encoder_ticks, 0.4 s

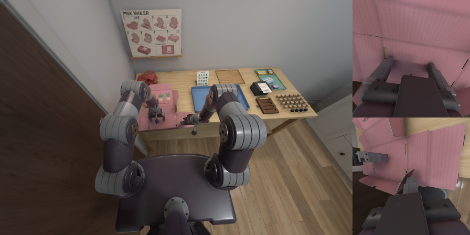R joints 1 28 62 82 106 33 -113, 428 -79 847, 28 52 -81, 21 -85 -48, 0. L joints -10 55 23 79 -2 19 12, 495 116 815, 6 0 -100, 1 -100 0, 94. Torso joints 762. Base. Camera 10 -6 1623, 52 -3 -85, -6 -100 0
2059,2366,2751,2981,3254,2422,768,0,1937,2670,2315,2951,2028,2265,2183,94,762,0,0,2048

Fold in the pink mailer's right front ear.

1936,2356,2764,2947,3344,2393,806,0,1937,2681,2319,2947,2026,2257,2181,94,761,0,0,2048
